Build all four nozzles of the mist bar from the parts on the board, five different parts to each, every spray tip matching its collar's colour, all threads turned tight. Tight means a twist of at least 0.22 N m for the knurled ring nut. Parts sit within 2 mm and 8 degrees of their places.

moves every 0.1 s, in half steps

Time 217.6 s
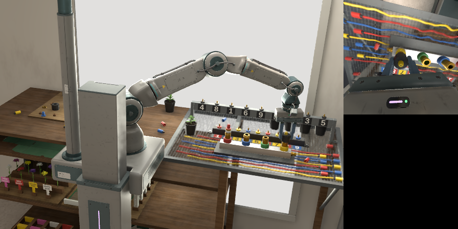C523 R631709691500600500400500498045e547628681

R499500502500496500500
R499500502500464500500
R499500502499424502500
R500498500501400503500
R503498499501392503500
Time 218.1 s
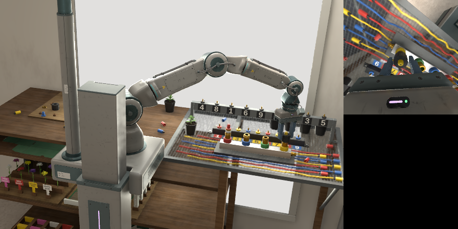C523 R631709692500600500411500455045e548627679

R502498501502390501500
R502500501500392500500
R499500502500392500500
R502500501499392502500
R502498501499392502500
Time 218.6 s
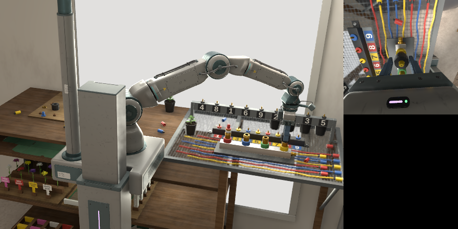C523 R632709692500600500488500401045e549627674

R499500502501392503500
R499498502501392503500
R499500502502392501500
R499500502500392500500
R497500501500392500500
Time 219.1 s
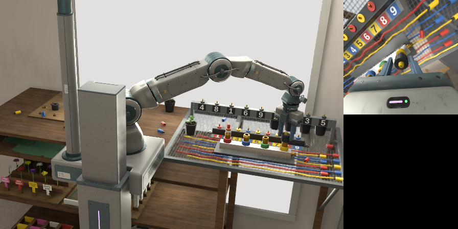C523 R632709692500600500569500428045e550627669

R497498501499392502500
R500500500499390502500
R500500500502390501500
R498500499502392501500
R498500499500392500500
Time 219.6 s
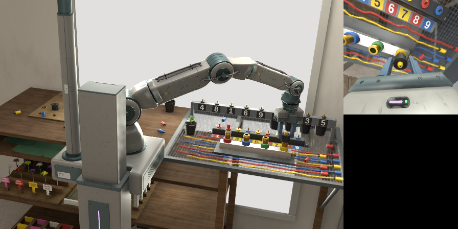C523 R631709692500600500598500518045e551627665

R497500501499392502500
R498500499499392502500
R499500497500392500500
R498500499502392501500
R498500499501394503500
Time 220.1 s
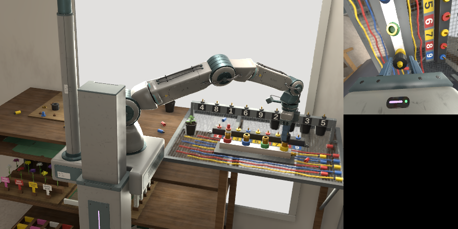C523 R631709692500600500531500595045e553627660

R500500500500426500500
R500500500500468500500
hold
hold
R500500500500502500481
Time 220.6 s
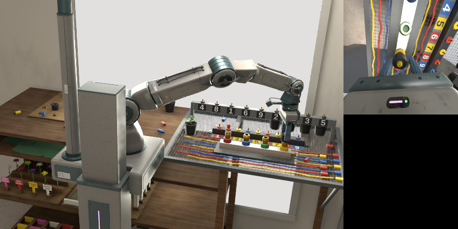C523 R631709692500600500498500600045e553628659

R500500500
hold
hold
hold
hold
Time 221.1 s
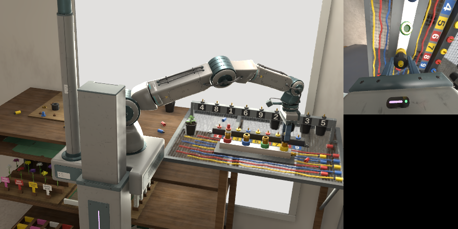C523 R631709691500600500499500600036e553628659

R500500504501544498500
R500500506501586498500
R500500506501606498500
R500500506501610498500
R502500507501610498500
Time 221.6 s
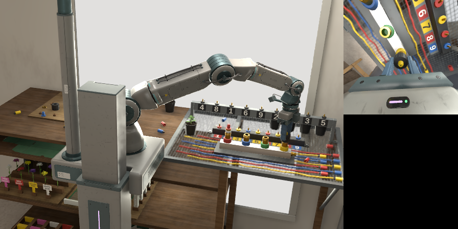C523 R631709692500600500569500572036e552627662

R502500507501610498500
R502500505499610497500
R502500505499610497500
R502500505499610497500
R502500505501610498500e498500512
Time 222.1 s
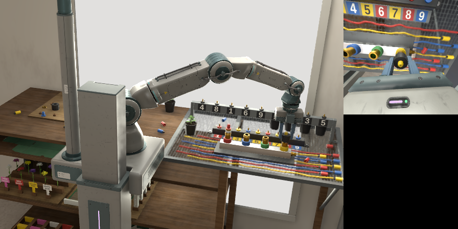C523 R631709692499600500598501483036e551627667

R502500505499610497500
R502500505499610497500
R502500505500610496500
R500500504500610496500
R501500503500612496500
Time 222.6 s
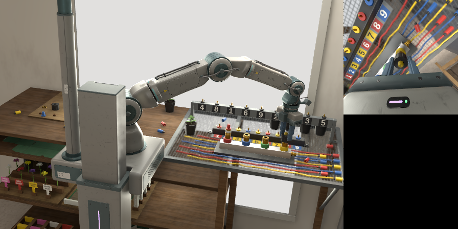C523 R631709692499600500540501408036e550627671

R501500503499612497500
R501500503499610497500
R499500502497610497500
R499500502497610497500
R499500502498610499500
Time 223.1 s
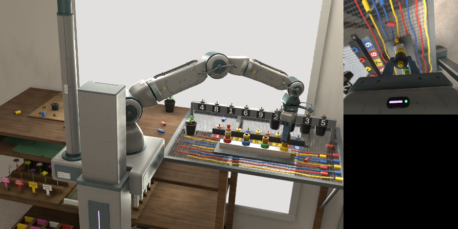C523 R632709691500600501446501416036e549627675

R499500504498610499500
R497500503498610499500
R497500503498610499500
R497500503498604499500
R499500504498566499500
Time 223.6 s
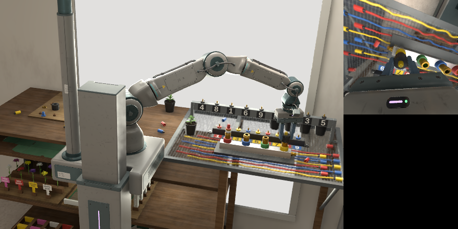C523 R631710691500600500400500493036e547628680

R499500504498526499500
R499500504500506500500
hold
R499500504500500500510
hold
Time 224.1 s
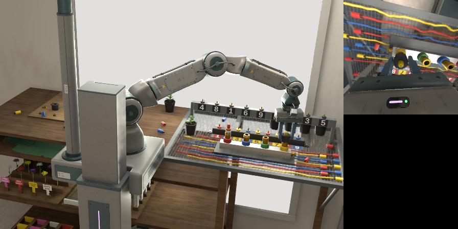C523 R631710692500600500400500498046e547628681

hold
hold
R501498498500494500500
R501498498500458500500
R503500499499418502500
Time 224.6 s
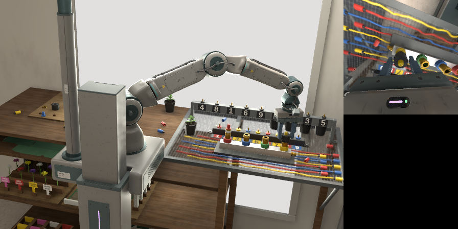C523 R631709692500600500401500486046e547628681

R503500499501396503500
R503500499501392503500
R502498501502390501500
R501500503500390500500
R501500503499392502500
